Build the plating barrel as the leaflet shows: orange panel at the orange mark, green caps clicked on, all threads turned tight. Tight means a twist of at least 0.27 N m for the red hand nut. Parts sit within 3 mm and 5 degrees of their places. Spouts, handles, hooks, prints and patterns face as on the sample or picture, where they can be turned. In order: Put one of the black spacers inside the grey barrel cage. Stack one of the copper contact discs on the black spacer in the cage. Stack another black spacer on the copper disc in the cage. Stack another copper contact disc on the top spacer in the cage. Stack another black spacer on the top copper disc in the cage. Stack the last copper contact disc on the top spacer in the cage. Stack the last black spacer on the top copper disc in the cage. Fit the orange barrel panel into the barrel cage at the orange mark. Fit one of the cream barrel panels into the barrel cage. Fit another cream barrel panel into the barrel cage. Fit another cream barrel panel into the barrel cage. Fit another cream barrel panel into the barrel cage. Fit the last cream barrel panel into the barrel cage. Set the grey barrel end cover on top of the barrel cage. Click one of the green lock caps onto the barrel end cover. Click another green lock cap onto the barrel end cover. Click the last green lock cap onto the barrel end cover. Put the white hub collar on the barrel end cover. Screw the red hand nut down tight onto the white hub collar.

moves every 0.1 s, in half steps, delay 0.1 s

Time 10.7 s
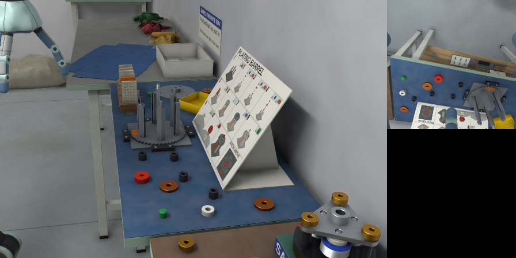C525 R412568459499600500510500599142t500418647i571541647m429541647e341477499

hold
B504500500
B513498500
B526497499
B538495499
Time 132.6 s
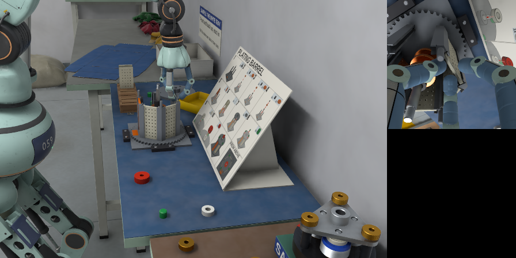C525 R490606537506600500570496428019t500482646i516510646m486507646e421486531

R513462587501514502500t500500501
R502472598500516503500m501500500
R487476598501516502500
R474480593501516502500
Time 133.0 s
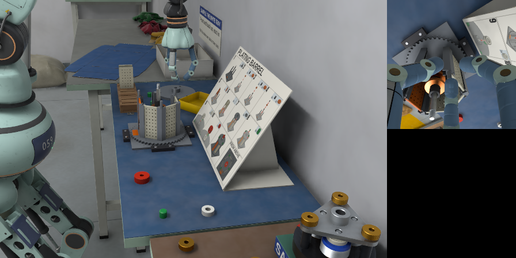C525 R491597554505600499563496422023t500481647i517510647m483510646e419485537

R462482591501516502500
R454486590501516502500
R443490585502516503500
R437492580502516503500
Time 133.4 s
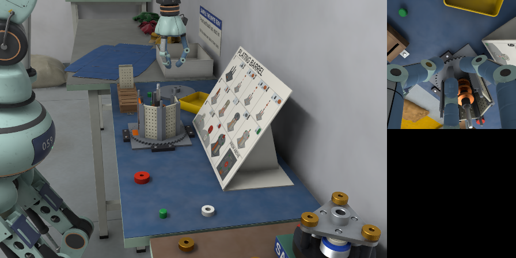C525 R484593574504600498553497415022t500481647i517510647m483509646e415484542

R434496575503516500500
R428500572503516500500
R426502571502516503500
R423506568502516503500
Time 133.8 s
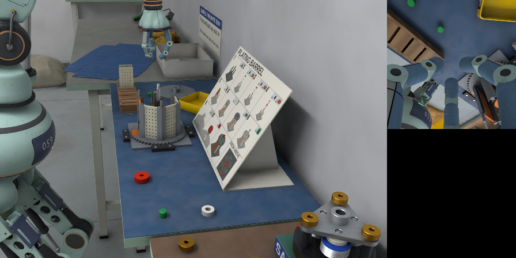C525 R469592591503600499542498409022t500481647i517510647m483509646e410482546

R425512567502516503500
R428520564502516503500
R431530562502516503500
R443542554502514503500
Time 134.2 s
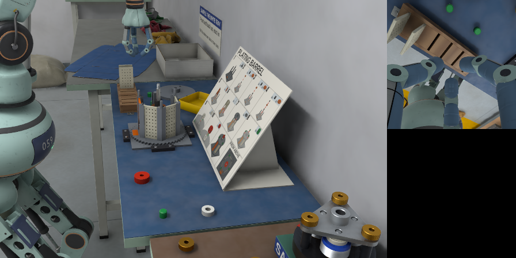C525 R452594606502600499530499405022t500481647i517510647m483509646e407481550

R457550543501512502500
R476546528501510502500
R493532510
R498516501
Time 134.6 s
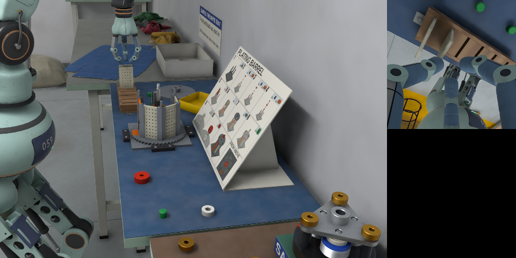C525 R442605615500600500521499402022t500481647i517510647m484509646e409485559

hold
hold
hold
R501506504500502500500
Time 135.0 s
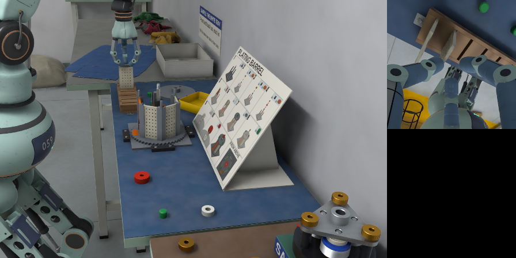C525 R442606615500600500521500402022t500481647i517510647m484509646e409485560

R500514507
R501522509
R500528507
R501526504
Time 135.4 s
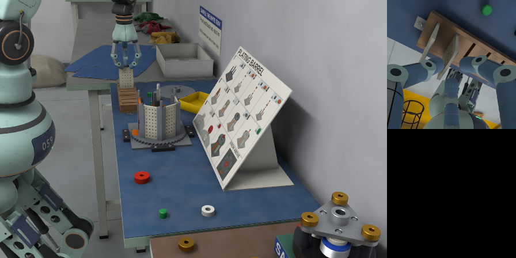C525 R442609617500600500520500402022t500481647i517510647m484509646e410486562

R498520501
hold
R500502500
hold
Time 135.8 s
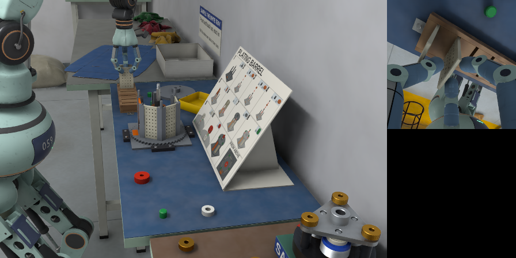C525 R442613617500600500520500402022t500481647i517510647m484509646e412488564

hold
hold
Rt500506500i496497500m504498500
hold
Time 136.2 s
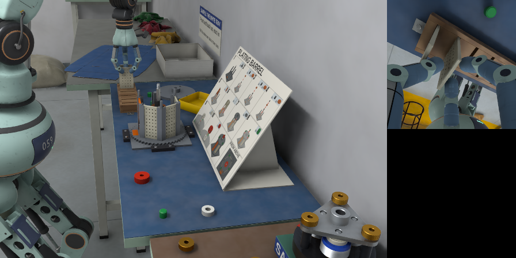C525 R442613617500600500520500402022t500481647i517510647m484509646e412488564

Rt500506500i495497500m504498500
Rt500506500i495497500m504498500
Rt500506500i495497500m504498500
Rt500502499i495497499m504497500
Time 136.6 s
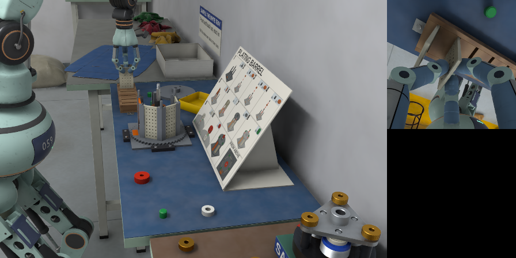C525 R442613617500600500520500402010t500488647i512507647m488507647e412488564

Rt500500499i499499499m505497500
hold
Rt500503499i497498499m502498499
Rt500510496i490494495m508495495
Rt500516492i483489489m514491489
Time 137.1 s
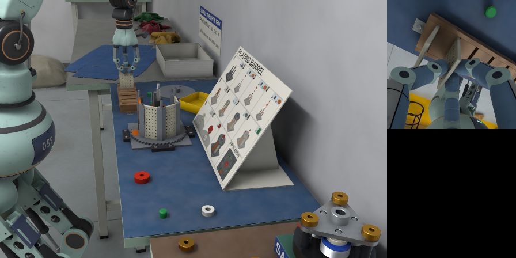C525 R442613617500600500520500402008t500488647i511506647m491506648e412488564

Rt500518490i480487486m519488486
R500498500
R500488500
R502474499
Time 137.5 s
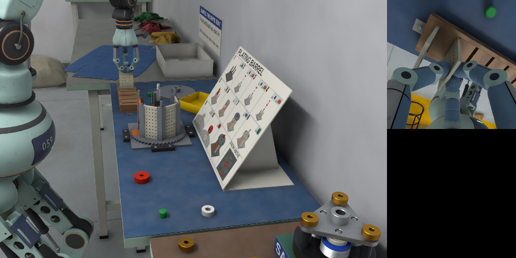C525 R442613617500600500520500402001t500490647i506505645m494505645e412488564

R514454495500498500500
R532442489500494500500
R556440475500490500500
R571450458500486500500
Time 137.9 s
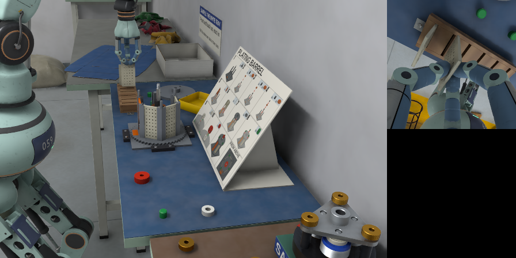C525 R446604616500600500522500403001t500490647i506505645m494505645e410485559

R573454444500482500500
R565456436500482500500
R554458424499484498500
R542460415497484500500
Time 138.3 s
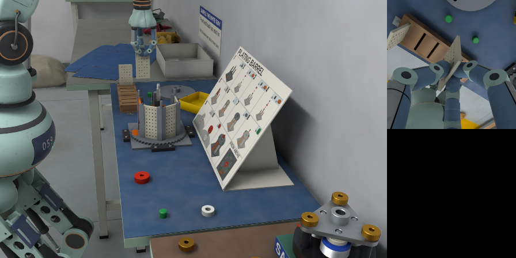C525 R461593605500600501534501406001t500490647i506505645m494505645e411483551

R529462410497482500500
R519464407499482498500
R511466403499484498500
R504470400498484501500t500517490m515488488
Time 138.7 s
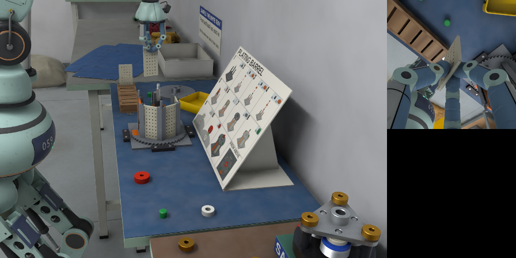C525 R468585585500600501546501411001t500490647i506505645m494505645e406479541

R500474401498484501500
R497476401497482500500
R496478399497482500500m517488487
R496486402497484500500
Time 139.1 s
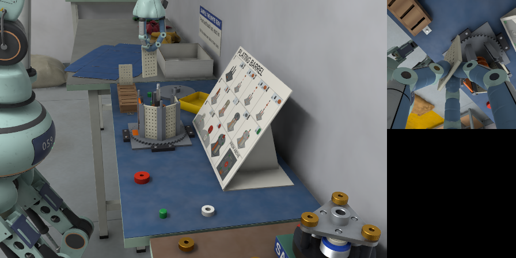C525 R468578563500600501557501418001t500490646i506505645m494505645e397476533

R499506414497486500500
R504522430498490501500
R505530462498494501500
R502528489
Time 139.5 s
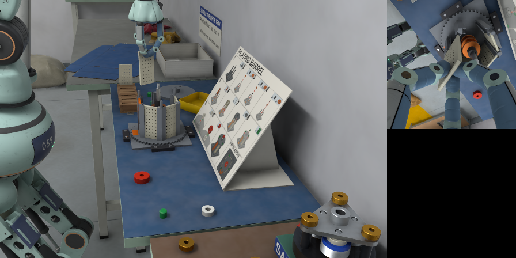C525 R468579544500600501565501424001t500490646i506505645m494505645e393475530

R500516500
hold
hold
hold
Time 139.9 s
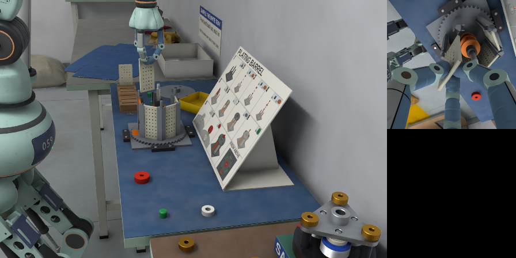C525 R469583543500600500566500425001t500490646i506505645m494505645e395475530

R502508499505500504500
R503516500511500505500
R503518500
R500520500
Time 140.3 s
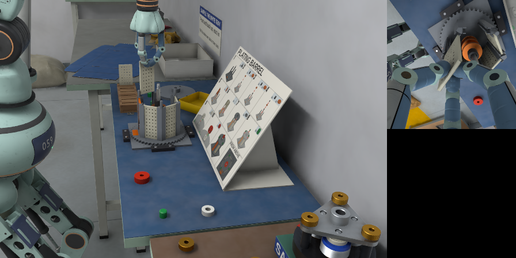C525 R469585543498600505566505425001t500490646i506505645m494505645e397476530

R500534500
R501550502
R503564500
R500572500
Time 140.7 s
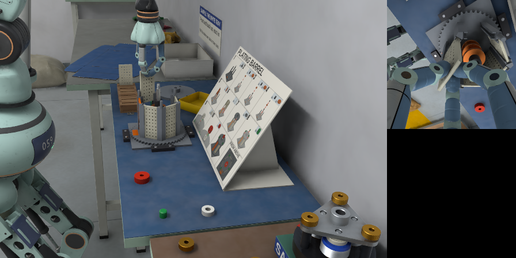C525 R469596543497600505566505425001t500490646i506505645m494505645e404478531

R500572500
R500566500
R500550500
R500530500
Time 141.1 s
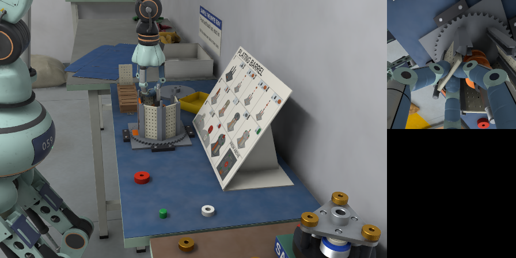C525 R469610543497600505566505425001t500490646i506505645m494505645e413482532

R500514500
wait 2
Rt500508496i491494494m509494494
R500498500t500499500i499500500m501500500
Rt500498500i502501500m498501500
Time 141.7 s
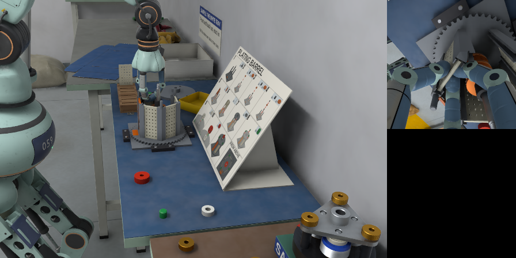C525 R469611543498600505566505425002t500490646i506505646m494506645e415482532

R500498500t500496500i503502500m496502500
R500488500t500493500i508504500m492504500
R500474503501502502500t500492499i509504500m491503500
R494456519500504500500t500495500i507502501m493502501
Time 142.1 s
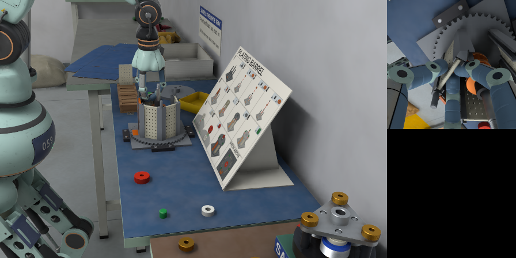C525 R469610543498600505566505425010t500485647i510508646m490508646e414482532

R487446539500506500500t500499500
R476454569500512500500i503498501
R470470591500516500500
R467484598498518501500
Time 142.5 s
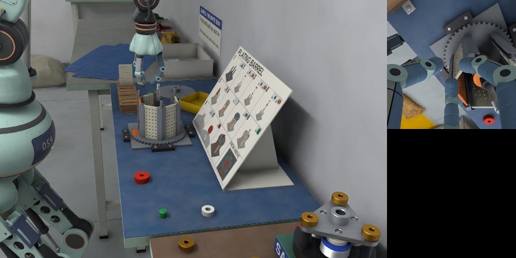C525 R465600554498600504560505420022t500481647i517510647m484510646e404478534

R465488602498518501500
R465494605500518500500
R465498602500518500500
R466500603500518500500
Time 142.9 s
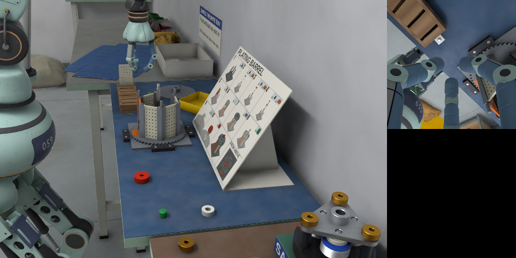C525 R459597574499600503550503414022t500481647i517510647m484510646e403478537

R466502603500518500500
R465504602500516500500
R465508605500518500500
R466512603500518500500
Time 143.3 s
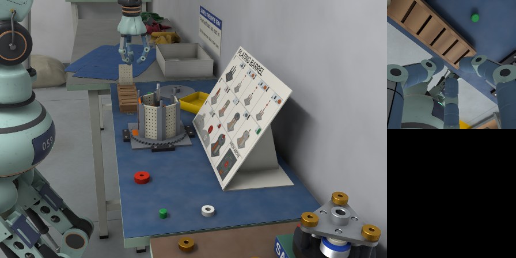C525 R451597596500600501539501408022t500481647i517510647m484510646e405480546

R467516598500518500500
R470524591501516502500
R473528579501514502500
R482528553500510500500
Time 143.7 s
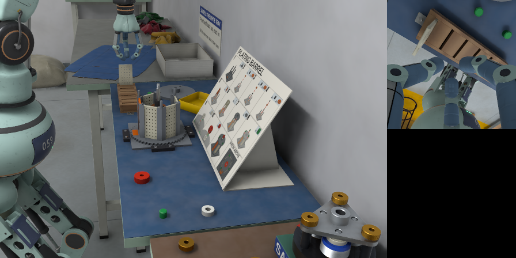C525 R444601617500600500526500403022t500481647i517510647m484510646e408484559

R492526526500506500500
R499516508
hold
hold
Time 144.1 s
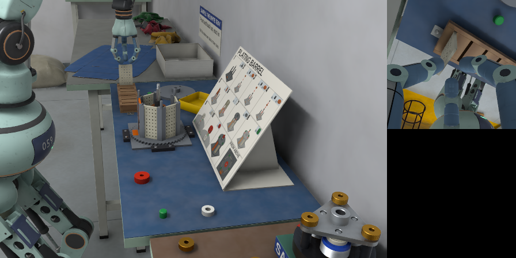C525 R441606625500600499521499402022t500481647i517510647m484510646e410488566

hold
R498506501
R497514502500502500500
R497522502
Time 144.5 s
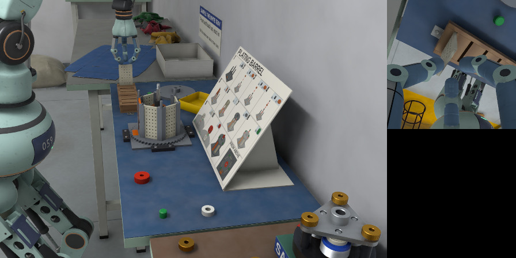C525 R441607625500600500521500402022t500481647i517510647m484510646e410488566

R497526502
R498524501
R500518503
hold
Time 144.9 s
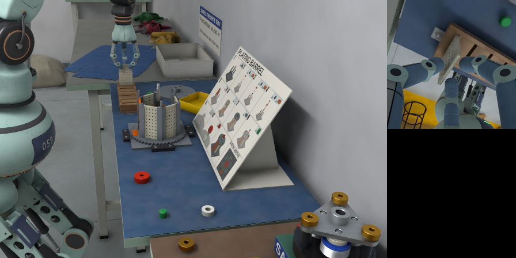C525 R440612625500600500520500402022t500481647i517510647m484510646e412490569

R500502500
hold
hold
Rt500505500i495497500m504498500
hold
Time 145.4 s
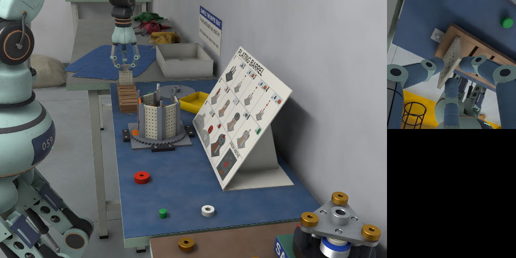C525 R440613626500600500520500402022t500481647i517510647m484510646e412490569

Rt500505500i495497500m504497500
Rt500505500i495497500m504497500
Rt500505500i495497500m504497500
Rt500505500i495497500m504498500
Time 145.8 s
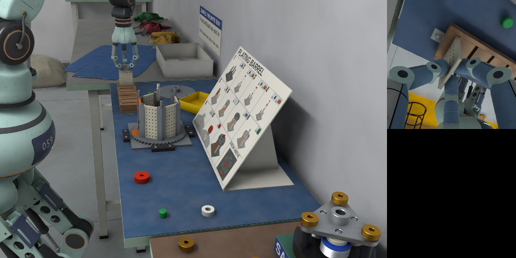C525 R440613626500600500520500402010t500487647i511506647m488507647e412490569

Rt500500499i499499499m505497499
Rm506497499
Rm506496499
Rt500505498i495497497m503498498
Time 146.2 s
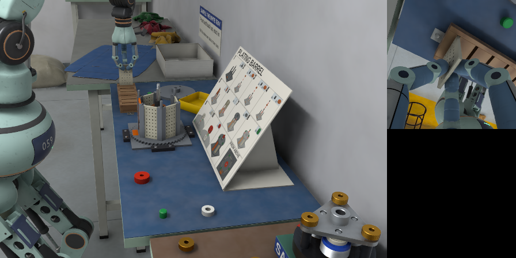C525 R440613626500600500520500402007t500487647i510506647m492505647e412490569

Rt500512495i487492493m509494493
Rt500517492i481489488m515490488
R500498500t500518491i481488487m518488487
R500488500m517488487
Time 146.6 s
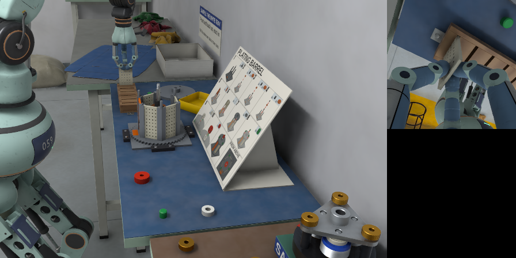C525 R440613626500600500520500402002t500489646i506505646m494505646e412490569

R502474499t500516491i483488488
R510454493500502500500i484487488
R522438486500504500500
R544438468500510500500
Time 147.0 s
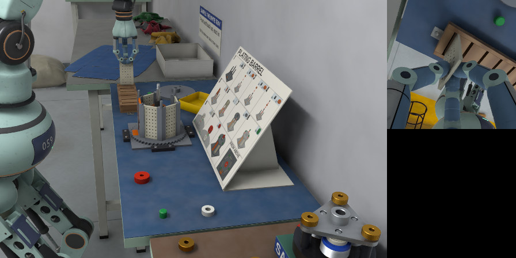C525 R443603624500600500519500402001t500490646i506505646m494505646e410487564

R562446453500514500500i482488487m517488487
R569452442500514500500
R567458436500516500500
R562462433500516500500
